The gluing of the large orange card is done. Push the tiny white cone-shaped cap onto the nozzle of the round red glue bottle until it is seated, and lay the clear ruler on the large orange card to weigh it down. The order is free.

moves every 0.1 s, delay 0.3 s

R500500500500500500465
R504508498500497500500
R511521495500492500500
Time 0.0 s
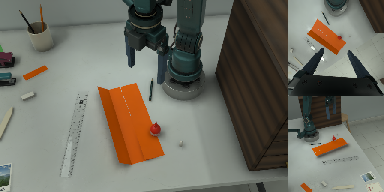C551 R502637377500600500577500437080

R520537492500486500500
R527550489500481500500
R531558487500478500500
R532562486500476500500
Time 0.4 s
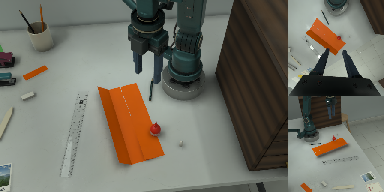C551 R504641376500600500580500441045

R533564486500476500500
R533564486500476499500
R532563486500476499500
R531562486500477499500
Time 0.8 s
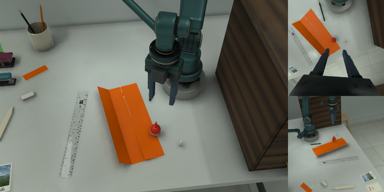C551 R514660371499600500593501462045

R526556487499481500500
R519547489
R511534491
R505523493
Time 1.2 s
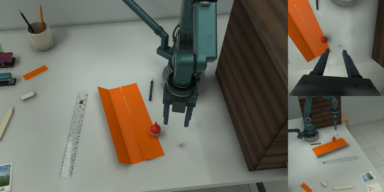C551 R524680366500600501599500488045

R502514495500499499500
hold
hold
hold
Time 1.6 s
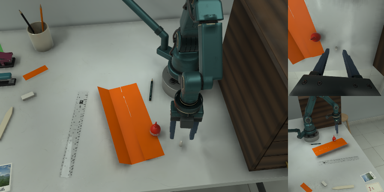C551 R528692364499600500600501495045

R500502500500500500487
R500510500
R500519500
R501522499
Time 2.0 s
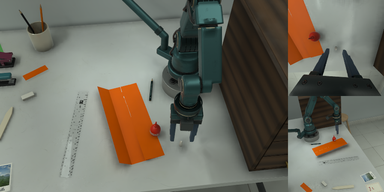C551 R528693363500600500600500496043

R501519499
R500512500
R500506500
hold
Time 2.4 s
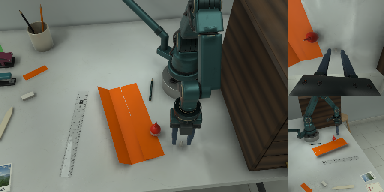C551 R528698363500600501600500496032

hold
hold
R500500500500500500474
hold
hold
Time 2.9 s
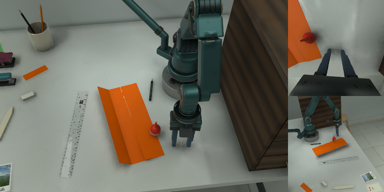C551 R528701363500600500600500496032

hold
hold
R500500500500500500496
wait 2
R500487500
R499472500
R497455502
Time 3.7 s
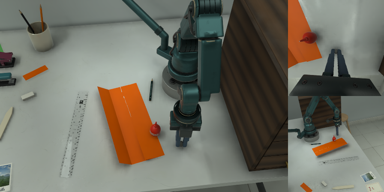C551 R528701363500600501600500496009

R492445505
R482444512
R472450519
R462465526
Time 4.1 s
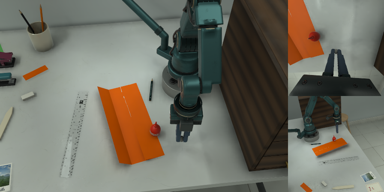C551 R528691363500600500600500496009

R457482529
R461497525
R470507517
R481511508
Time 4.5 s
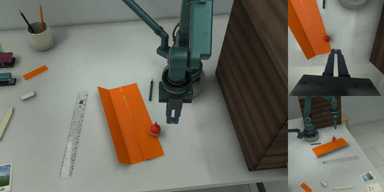C551 R519676369501600500600499496009

R490512502
hold
hold
hold
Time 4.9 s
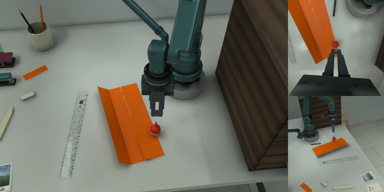C551 R510678374500600500600500496009

hold
R501507499
R502513499
R502518499
R501520500
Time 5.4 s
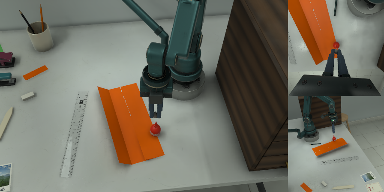C551 R509679374500600501600500496009

R501519500
R500517500
R500514500
R500512500
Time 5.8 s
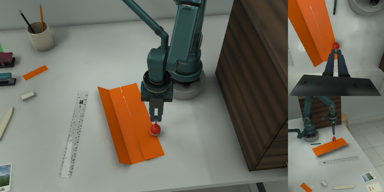C551 R509684374500600501600500496009

R500510500
R500509500
hold
hold
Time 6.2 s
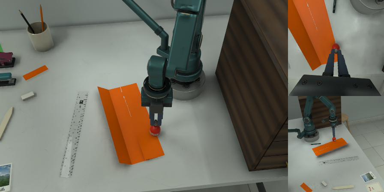C551 R509689374500600501600500496009

hold
hold
hold
R501502500
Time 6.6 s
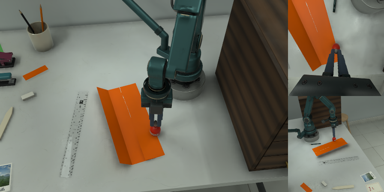C551 R509690374500600500600500496009

R501497501
R501494500
R500493500
hold
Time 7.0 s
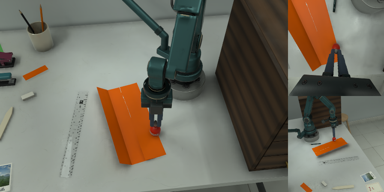C551 R509690374500600500600500496009

hold
hold
R500499500
hold
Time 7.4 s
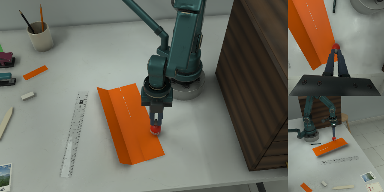C551 R510688374500600501600500496009

hold
R500504500
R500507500
R500507501
hold
R500502500
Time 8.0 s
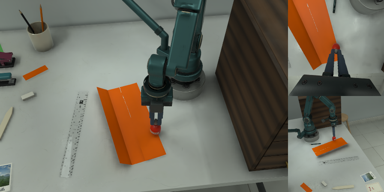C551 R509688374500600500600500496009

hold
hold
R500500500500500500521
hold
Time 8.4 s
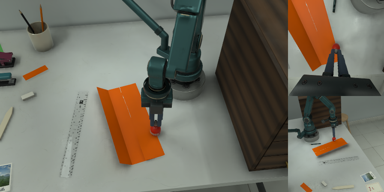C551 R509690374500600500600500496009

hold
hold
hold
hold
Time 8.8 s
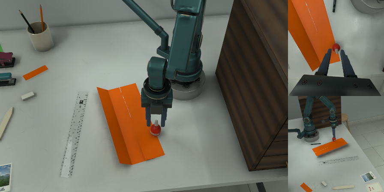C551 R509690374500600500600500496030

R498486500499500500528
R493471500
R477461500496500500500
R459461501494501500500
R443470502492500500500
R434480502492500501500
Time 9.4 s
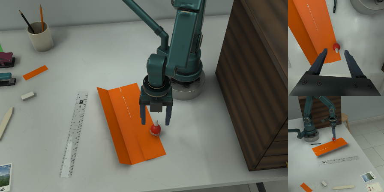C551 R509686374500600500600500496058

R429490502491500501500
R427496502491500501500
R426500502491500501500
R426503502491500502500
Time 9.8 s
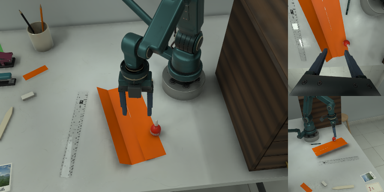C551 R493675374501600492600499496058

R427509502491500502500
R430518502491500502500
R442533502491500501500
R456546501492500501500
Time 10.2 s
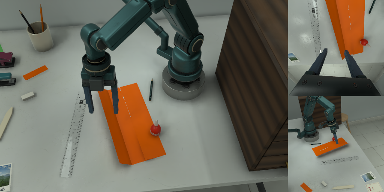C551 R470674375500598482600499496058

R473548501494501501500
R486543500
R494532500
R498522500
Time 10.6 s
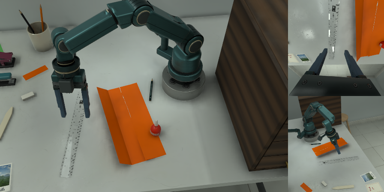C551 R450682376500596472600499496058

R499513500
R500506500
hold
hold
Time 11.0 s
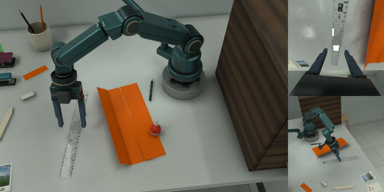C551 R446694376499595469600500495058

hold
R500508500
R500515500
R501518500
R500516500
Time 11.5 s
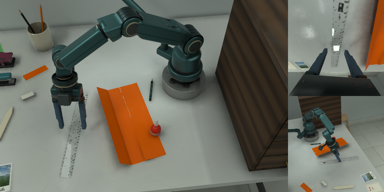C551 R446696376499595469600500495058

hold
R500505500
hold
hold
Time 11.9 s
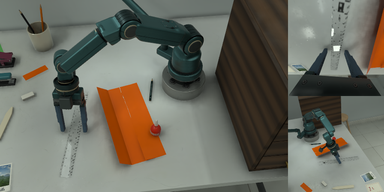C551 R446701376499595469600500495058

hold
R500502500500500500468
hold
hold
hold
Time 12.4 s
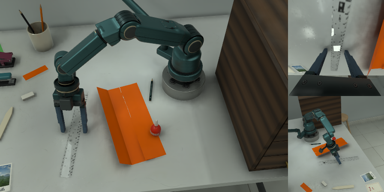C551 R446701376498595469600500495057

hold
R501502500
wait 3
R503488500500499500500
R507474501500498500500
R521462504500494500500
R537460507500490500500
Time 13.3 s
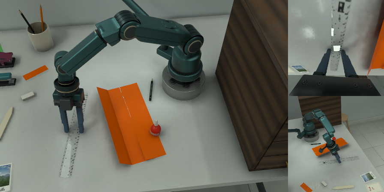C551 R446701376498595469600500495035

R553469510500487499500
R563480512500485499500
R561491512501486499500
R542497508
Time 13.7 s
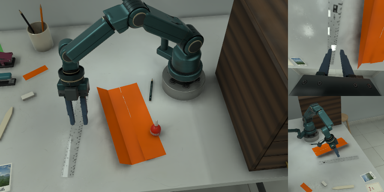C551 R454690377500595469600501502026

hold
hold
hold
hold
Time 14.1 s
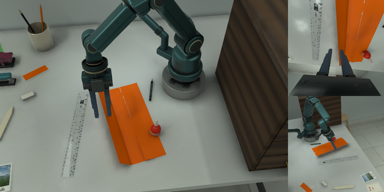C551 R471686380504595470599501515026

R498500500500500500532
R488500498
R475500495500501500500
R460502492500507500500
R450504490500513500500
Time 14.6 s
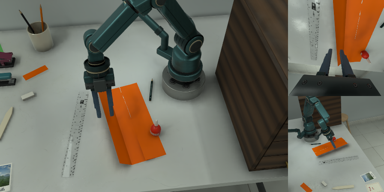C551 R472687380505595470599500516030

R447509490500515500500
R451514491499514500500
R465518493499510500500
R479520496
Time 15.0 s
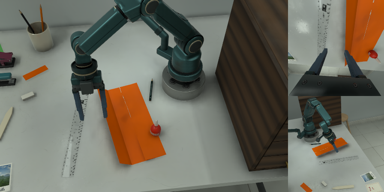C551 R461687378503595470599500510058

R490518498
R496514499500501501500
R498508500
R500504500
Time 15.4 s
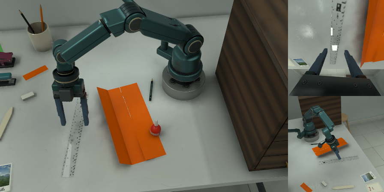C551 R448692376500595469600499498058

hold
hold
hold
R500508500
